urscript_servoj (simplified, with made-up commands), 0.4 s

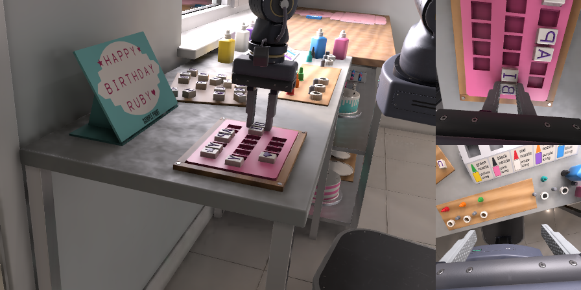R joints -27 13 4 105 -19 73 38, 365 -95 270, 0 0 -100, 0 -100 0, 110. L joints 19 29 -31 111 1 29 54, 322 463 26, 0 0 -100, 98 18 0, 25. Torso joints 491. Camera 16 1236 322, 42 -82 -39, -88 -48 6
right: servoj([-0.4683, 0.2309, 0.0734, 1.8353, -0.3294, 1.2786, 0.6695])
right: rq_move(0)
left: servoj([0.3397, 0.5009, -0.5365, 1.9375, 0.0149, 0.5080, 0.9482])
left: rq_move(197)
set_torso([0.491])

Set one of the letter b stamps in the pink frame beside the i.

left: servoj([0.3415, 0.5046, -0.5359, 1.9367, 0.0154, 0.5049, 0.9476])
left: rq_move(163)
